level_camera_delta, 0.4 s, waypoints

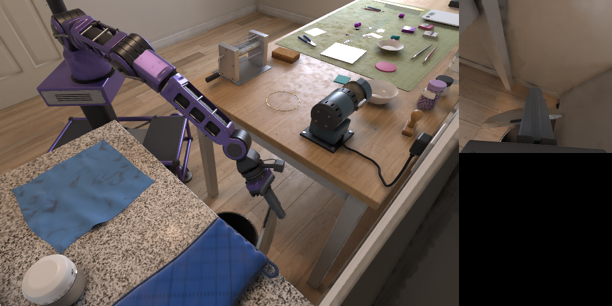R 122 672 404, 49 77 -40, -52 -10 -85, 0. Camera 1322, -3 72 70, 100 4 0

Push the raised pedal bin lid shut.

R512557517505502505501
